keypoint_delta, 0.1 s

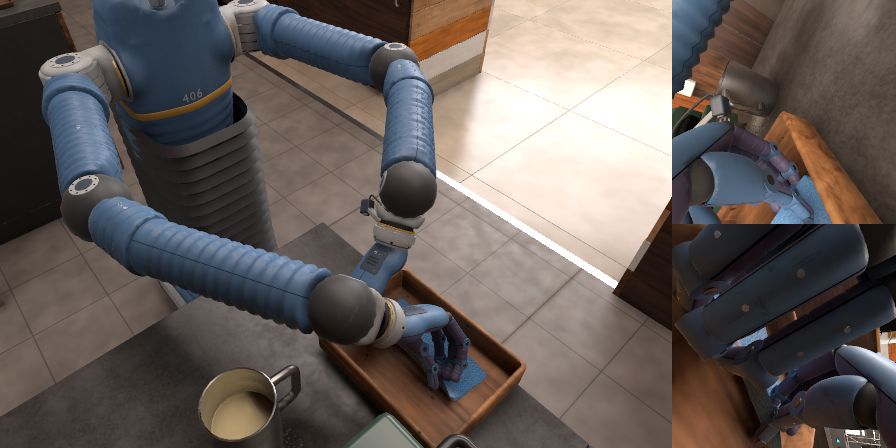R 139 702 376, 38 87 -32, 72 -6 69, 7, tips 15 27 144, 23 48 142, 6 49 142, -11 49 138. L 52 702 461, 17 96 -24, 72 5 70, 7, tips 15 -25 145, 23 -47 142, 6 -48 142, -11 -49 137. Camera 1651, -2 71 71, 100 2 0

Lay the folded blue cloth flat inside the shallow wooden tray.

R497499498492501490508500506t500498500i500510500m499510500r500510500 L498500499508501507493500493t500501499i501488500m500489500r500490500
